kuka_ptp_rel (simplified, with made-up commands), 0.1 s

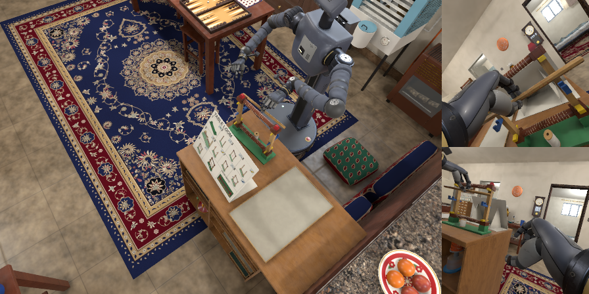R joints -20 49 -11 110 -21 22 83, 438 -201 81, 41 71 -58, 68 18 71, 31, tips 15 15 124, 15 79 126, 6 44 74, -10 40 66, -21 39 60. L joints 97 47 -119 138 3 -102 111, 518 203 247, 63 19 -75, -74 -17 -66, 8, tips 15 -33 124, 23 -56 125, 6 -56 125, -10 -43 56, -22 -42 51. Torso joints 687. Base. Camera 1219 932 1499, -26 -43 -87, -89 46 4

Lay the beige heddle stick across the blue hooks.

R: PTP_REL {A1 0.00, A2 -0.05, A3 0.02, A4 -0.14, A5 0.02, A6 0.14, A7 -0.03}
R: GRIP(31.2)
L: PTP_REL {A1 -1.25, A2 2.02, A3 -1.02, A4 -1.29, A5 -4.03, A6 3.01, A7 0.48}
L: GRIP(0.0)
